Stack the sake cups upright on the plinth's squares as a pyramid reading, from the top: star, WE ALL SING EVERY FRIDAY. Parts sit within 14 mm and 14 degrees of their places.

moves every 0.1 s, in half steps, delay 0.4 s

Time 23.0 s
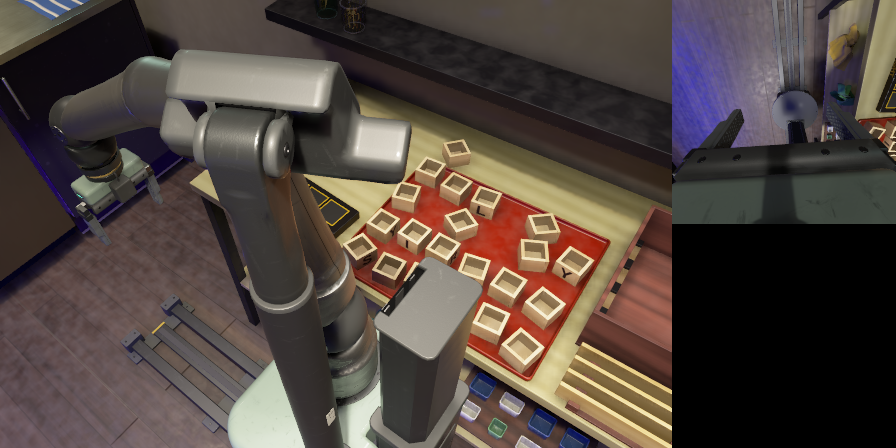C550 R395681413500600500562500578110e467586370

hold
B504500500
B514500500
B527500500
B539500500
B549500500
B556500500
B560500500
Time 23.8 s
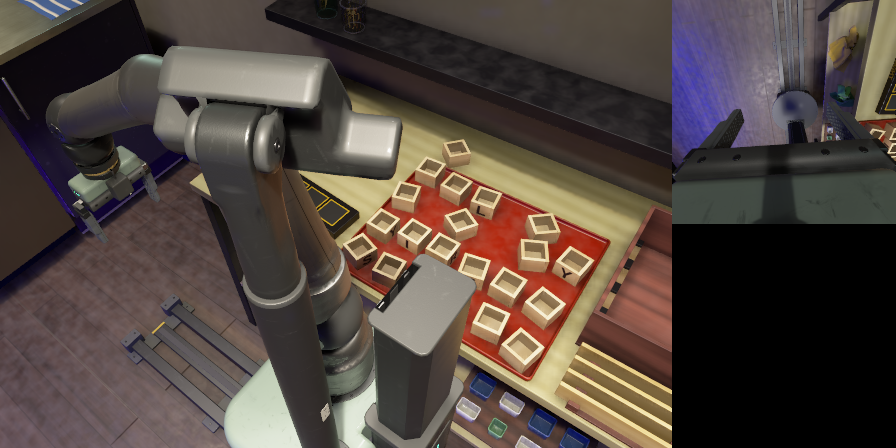C550 R392680415500600500562500578110e465586371

B560500500
B558500500
B553500500
B544500500
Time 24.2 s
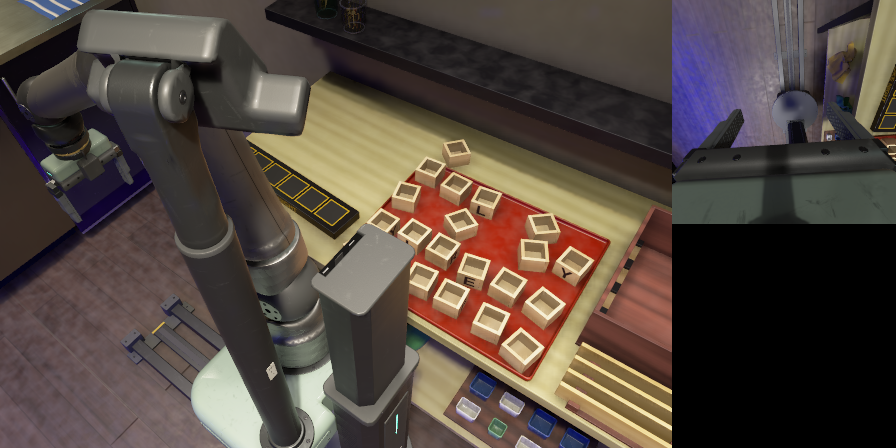C550 R375681429500600500562500578110e449586384

B533500500
B522500500
B509500500
hold
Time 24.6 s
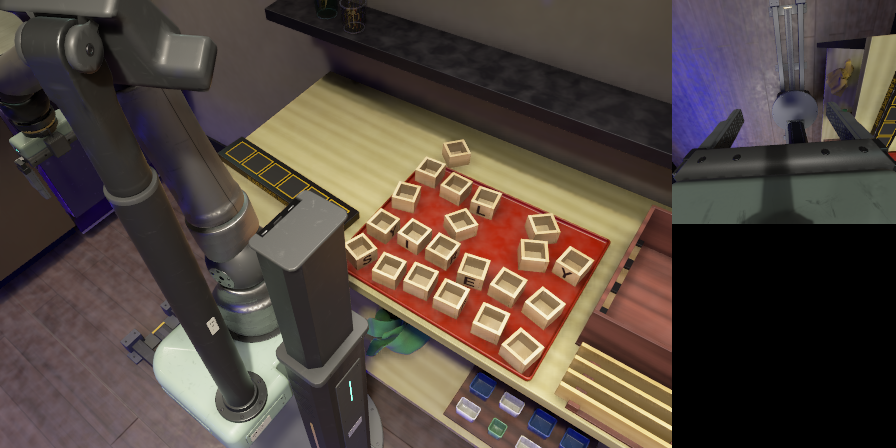C550 R355681445500600500562500578110e428586400

hold
hold
hold
hold
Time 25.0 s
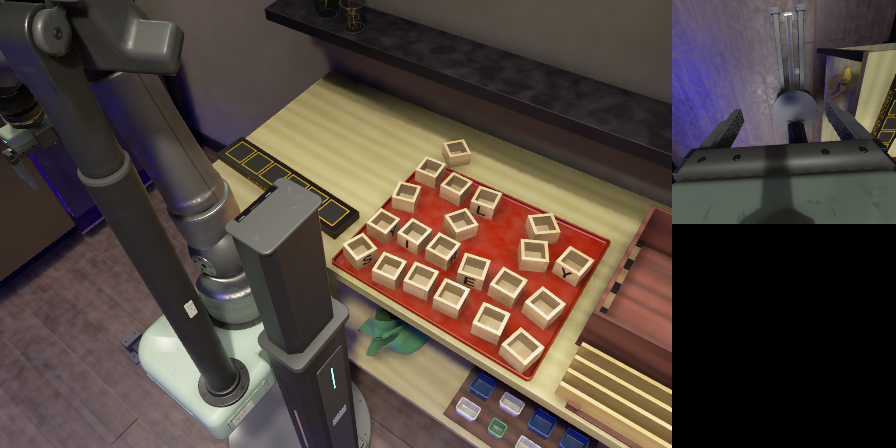C550 R348681450500600500562500578110e420586407

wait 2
Re507500511
hold
Re507500513
hold
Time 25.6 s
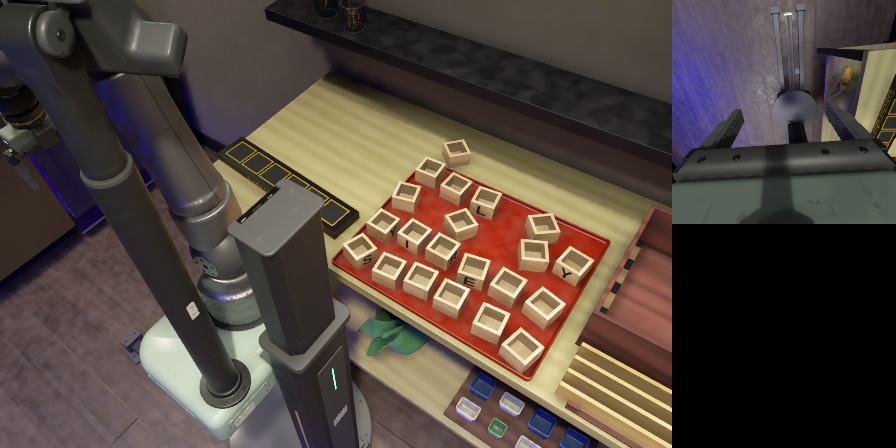C550 R349681449500600500562500578110e420586407

Re507500513
hold
Re509502515
R512502501500502500469
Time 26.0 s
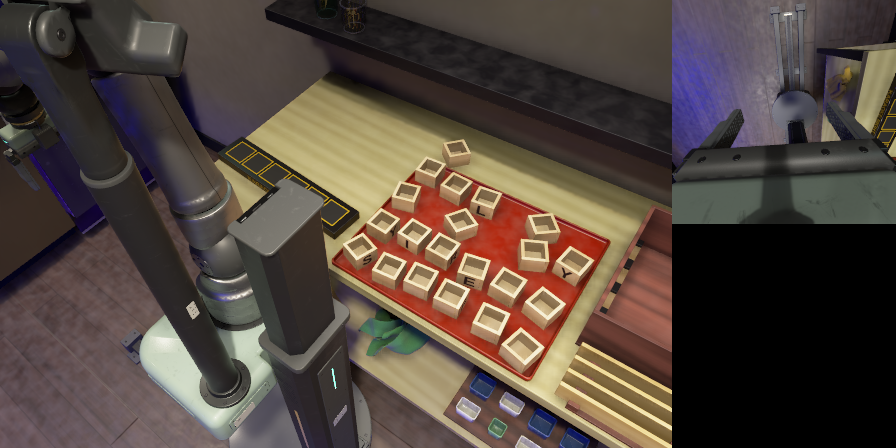C550 R349681449500600500562500578110e421586409

R537504508500508500500
R563506510502514502500
R585508516502520502500
R599510518502522502500
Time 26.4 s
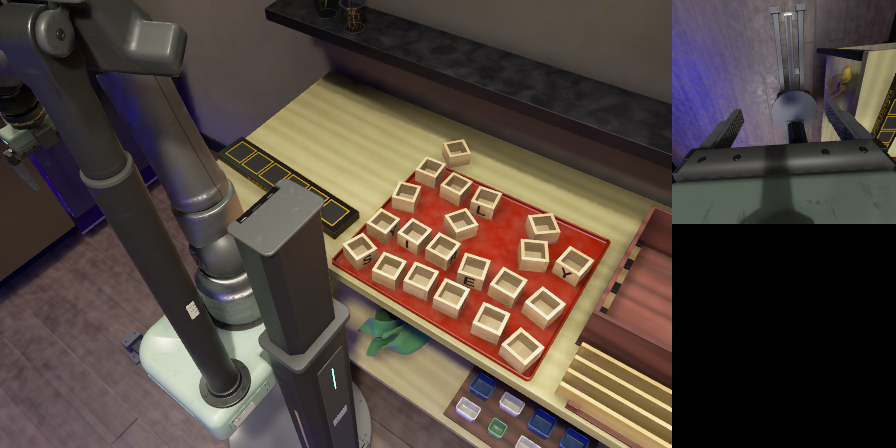C550 R349681449500600500562500578110e423586411

R601512518502522502500
R603512518502522500500
R603512520502522500500
R603510520502522500500
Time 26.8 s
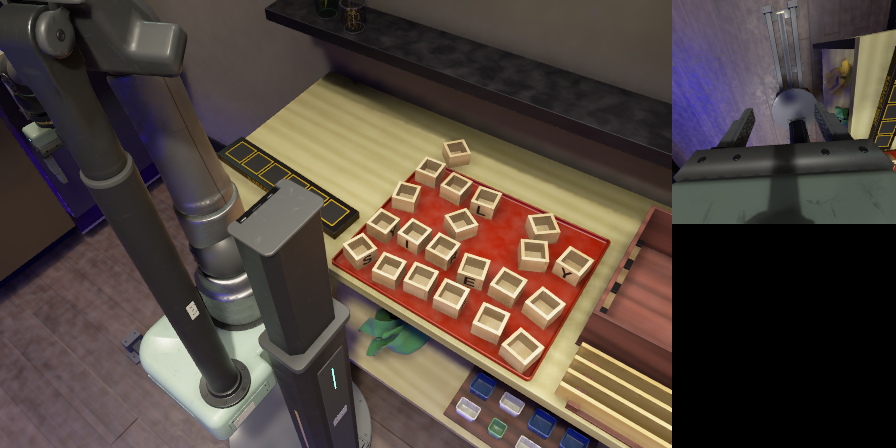C550 R362682452499600501570500572079e430585405

R603510518502522500500
R601512518502522500500
R601512518502522500500
R601510520502522500500
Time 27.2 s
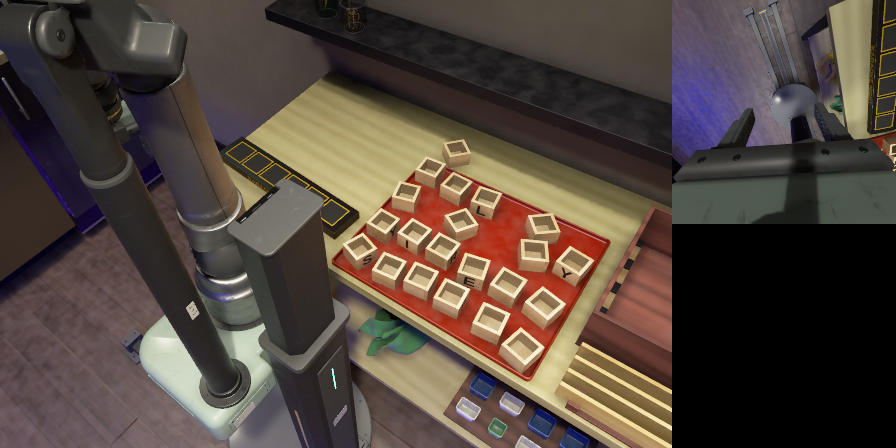C550 R385685456498600503581500559079e438584394

R601510520504522500500e500502480
R603512520504524500500
R603512518502524498500
R603510518502522498500
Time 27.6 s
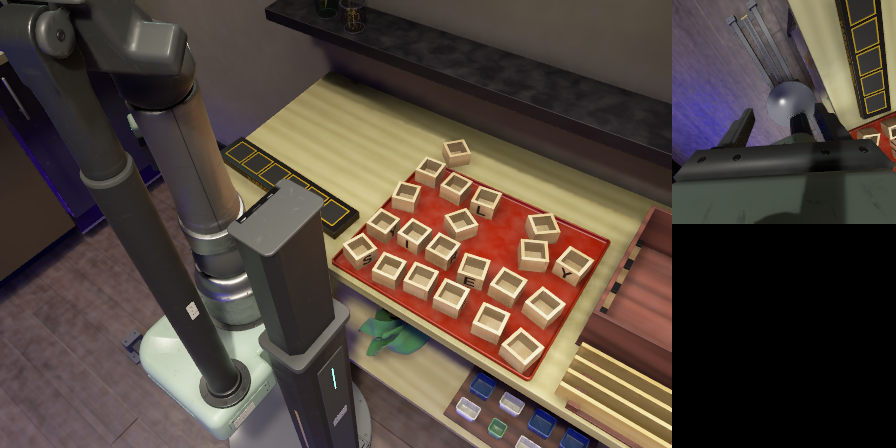C550 R408687460497600504590500544079e443584386

R603510518502522500500
R601512512504522500500
R602512502504522498500
R601512490502522498500
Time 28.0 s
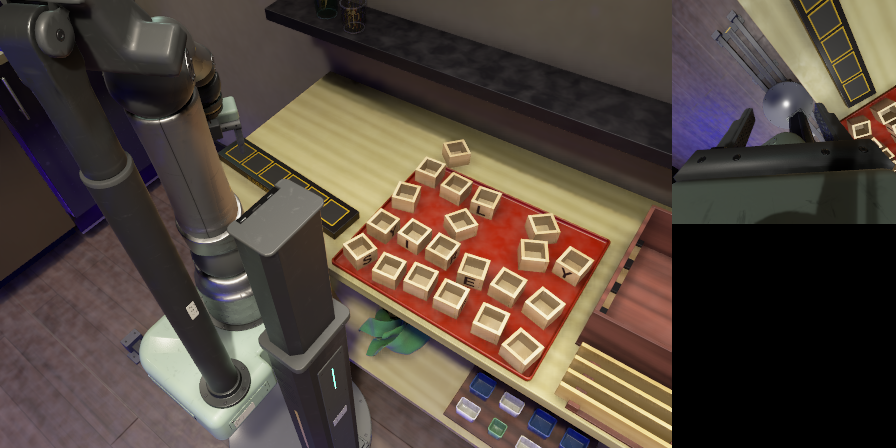C550 R430690464497600507596501527079e443584384

R600512480502522498500
R600512467502522498500
R595512457502524498500e494500499
R589512452502524498500
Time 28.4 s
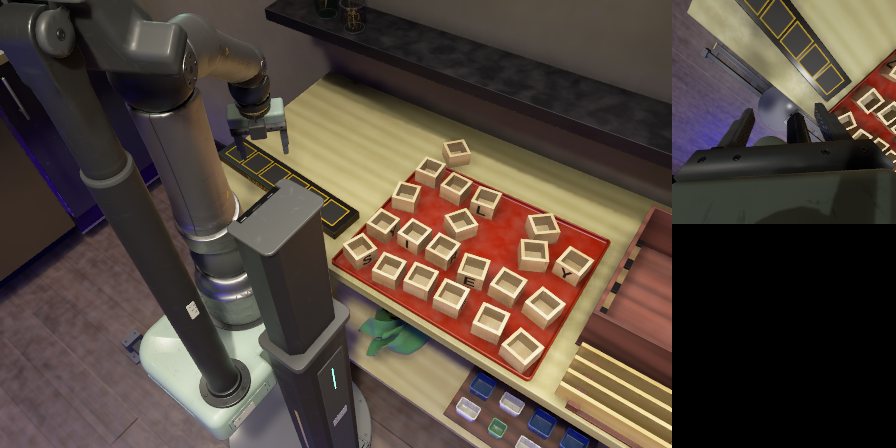C550 R453692466498600510599501510079e443584386

R588512446502522498500
R586510440502522498500
R582510438502522498500
R582512438502522498500
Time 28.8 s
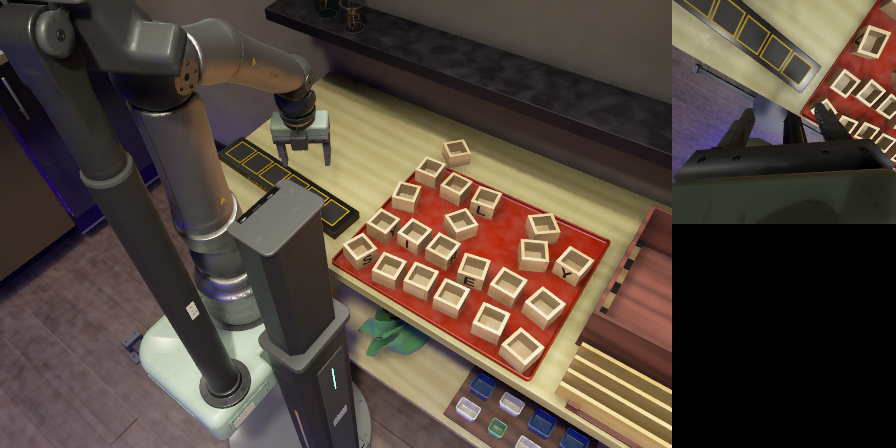C550 R475695459500599512600501493079e443584386

R582512438502522498500
R584510438502522498500
R584510438502522498500
R582512438500524498500
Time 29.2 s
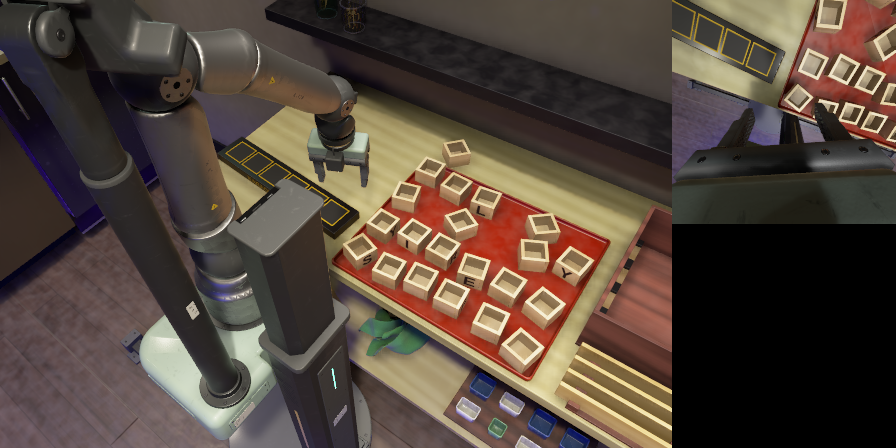C550 R494697446503599514597501476079e444584386

R583512436500524498500
R585512436502522496500
R585512436502522496500
R582512438500522498500
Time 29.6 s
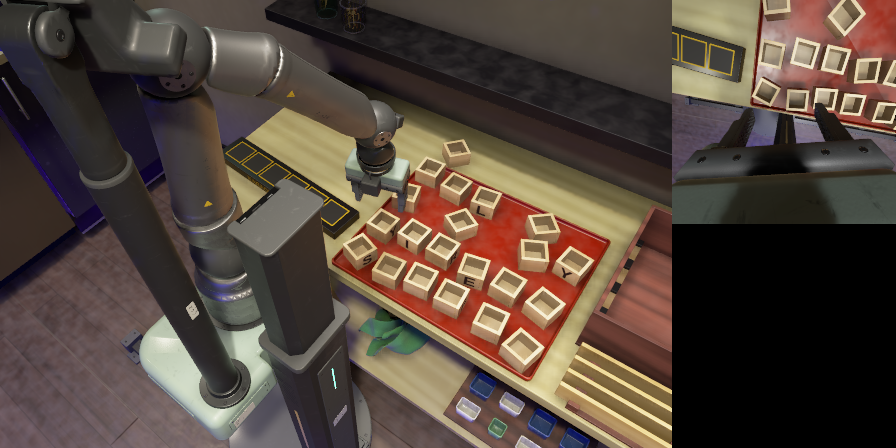C550 R513700432506599515591501459079e447584393

R582514438500522498500
R582518440502522496500
R580520441502522496500
R569524452502520498500
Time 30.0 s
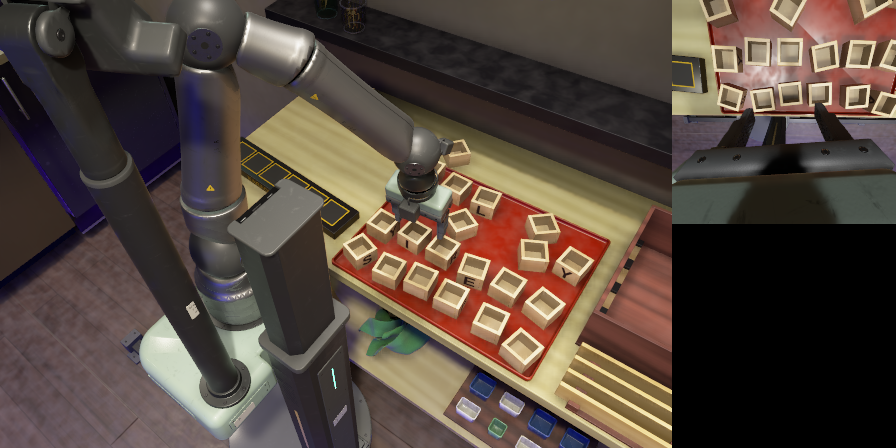C550 R532703418510598515583500444079e457586409

R549530467500514498500
R530524481500510498500
hold
hold
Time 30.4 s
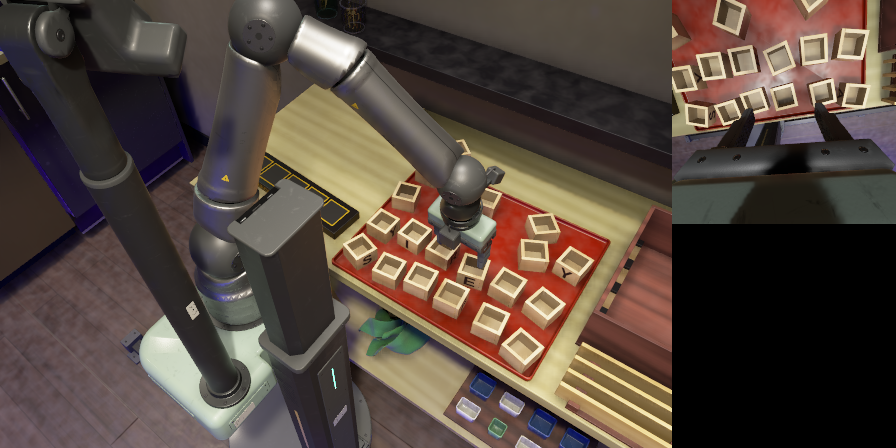C550 R550706404514598514572500431079e475593419

hold
R500500500
R497502510498492500460
R489508527498478502460
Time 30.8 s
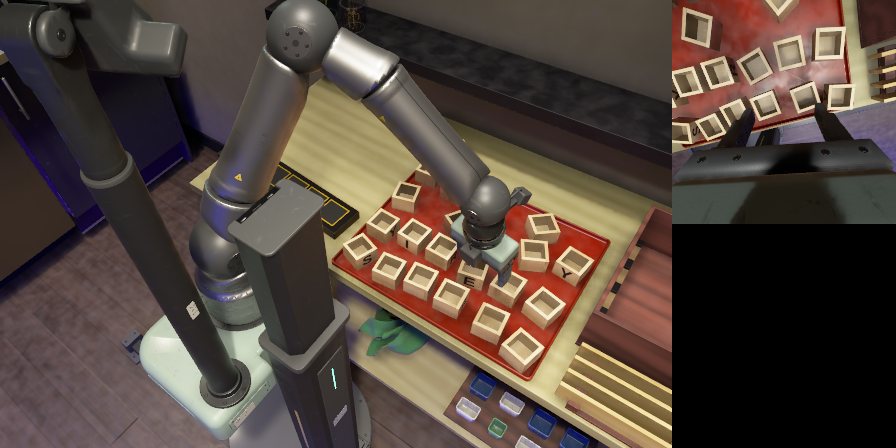C550 R557711399515598514566500425079e484597420

R482512538498468504464
R482512542496464504500
R482510542496464502500
R482512544498462502500
